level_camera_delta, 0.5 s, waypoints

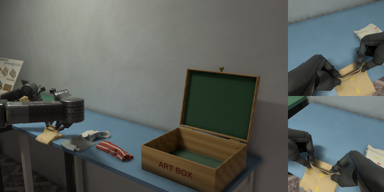R -466 561 1535, -55 84 2, 55 34 77, 0, tips 15 40 125, 25 50 126, 5 51 126, -11 43 56, -22 42 51. L -533 562 1590, 12 84 -53, -65 -34 -68, 0, tips 13 -39 125, 21 -50 125, 2 -49 125, -10 -43 56, -22 -41 51. Base. Camera 615, 0 25 97, 100 1 0

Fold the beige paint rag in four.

R508520509495500505500t503524490i495488494m500488493r500500500l501499501 L507520509494500504501t504474490i499513495m503510494r500500500l500500500 B500500500
